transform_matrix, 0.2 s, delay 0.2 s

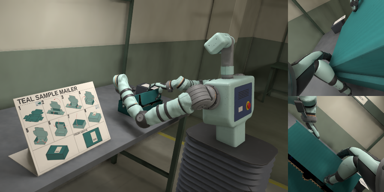R 527 30 903, 41 18 -89, 90 9 43, 65, tips 13 4 105, 18 80 106, 4 82 105. L 625 188 835, -10 -11 -99, -74 67 0, 81, tips 13 11 103, 18 -89 104, 3 -90 106. Base. Camera -469 1346 1441, 60 -74 -32, -74 -66 14
right matrix: -0.158 0.898 0.411 0.527 0.980 0.091 0.178 0.030 0.122 0.431 -0.894 0.903; gripper: 0.065; thumb: 0.013 0.004 0.105; index: 0.018 0.080 0.106; middle: 0.004 0.082 0.105
left matrix: -0.666 -0.740 -0.095 0.625 -0.732 0.673 -0.106 0.188 0.143 -0.001 -0.990 0.835; gripper: 0.081; thumb: 0.013 0.011 0.103; index: 0.018 -0.089 0.104; middle: 0.003 -0.090 0.106
base: 0.000 0.000 0.000

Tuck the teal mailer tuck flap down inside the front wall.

right matrix: -0.136 0.957 0.256 0.550 0.981 0.095 0.166 0.032 0.135 0.274 -0.952 0.901; gripper: 0.050; thumb: 0.013 0.009 0.105; index: 0.018 0.077 0.106; middle: 0.004 0.080 0.105
left matrix: -0.666 -0.740 -0.096 0.625 -0.732 0.673 -0.106 0.189 0.143 -0.001 -0.990 0.834
